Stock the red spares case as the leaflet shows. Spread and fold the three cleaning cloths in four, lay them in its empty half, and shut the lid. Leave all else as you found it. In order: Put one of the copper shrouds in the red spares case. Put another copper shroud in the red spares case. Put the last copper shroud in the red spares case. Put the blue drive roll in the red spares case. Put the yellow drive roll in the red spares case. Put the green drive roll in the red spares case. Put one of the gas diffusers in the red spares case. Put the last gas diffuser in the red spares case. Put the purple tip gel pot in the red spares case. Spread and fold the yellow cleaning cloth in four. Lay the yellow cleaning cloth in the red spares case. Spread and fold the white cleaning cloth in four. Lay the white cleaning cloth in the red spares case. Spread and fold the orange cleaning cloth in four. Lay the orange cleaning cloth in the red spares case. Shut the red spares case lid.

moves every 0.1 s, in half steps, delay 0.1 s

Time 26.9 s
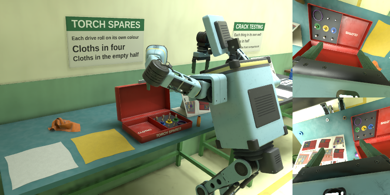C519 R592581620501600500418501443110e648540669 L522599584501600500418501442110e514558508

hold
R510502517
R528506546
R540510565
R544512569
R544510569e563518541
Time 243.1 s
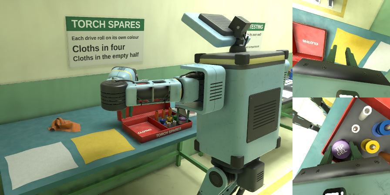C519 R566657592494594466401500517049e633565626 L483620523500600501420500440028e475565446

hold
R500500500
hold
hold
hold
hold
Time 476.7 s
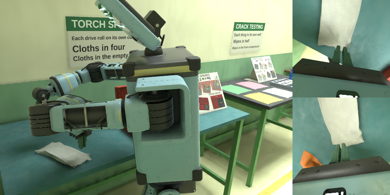C519 R385650523516599496447505415005e435573566 L432649495492599511553495585009e428575413

R534526555493500504500 L533526559493500504500
R523516534 L522516536
R508504510498500500500
L499500498500500500503
L499500498500500500503
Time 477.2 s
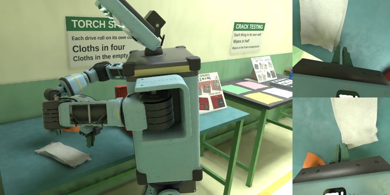C519 R391654532513599492447500415005e442574579 L438654504490599506553500585009e430578428

L501500502500500500497
L501500502
L500500500
hold
hold
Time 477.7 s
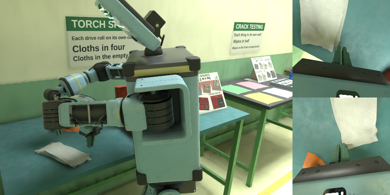C519 R391654532514599492447500415005e442574579 L438654505490599506553500585005e431578429

hold
R502514500 L494508501
R504528501 L486518499
R504532501 L482522500
R502526500e499506496 L482520500
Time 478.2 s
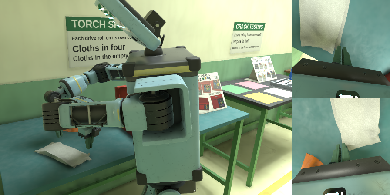C519 R391658532514599492447500415005e442576579 L436656504490599506553500585005e431579428

R500524498500498502500 L488522497
R500520500 L495524497
R500520500500500500500 L497524495
R500520500 L499522498
L499514498
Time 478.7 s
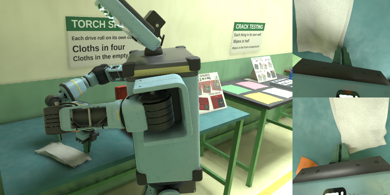C519 R391664532513599492447500415005e442578578 L433662504490599506553500585005e431582428

R500504500
L500500500500500500497
hold
L500502500500500498504
hold
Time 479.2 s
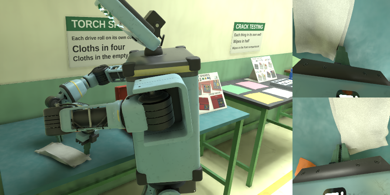C519 R391665532513599492447500415005e442579577 L433664504490599506553500585000e432583428

L500500500500500500500
L500498500500500500497
hold
L500500500500500500507
hold
